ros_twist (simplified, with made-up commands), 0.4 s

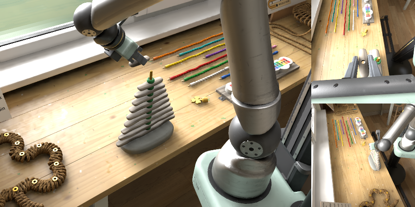R 234 -337 1062, -62 -29 -73, -41 91 -1, 24. Base. Camera 449 481 1617, -24 -72 -65, -96 26 7

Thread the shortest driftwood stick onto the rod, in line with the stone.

twist: {linear: {x: -0.008, y: 0.016, z: 0.003}, angular: {x: 0.02, y: -0.01, z: 0.01}}
gripper: {position: 0.000}
cmd_vel: {linear: {x: 0.000, y: 0.000}, angular: {z: 0.000}}
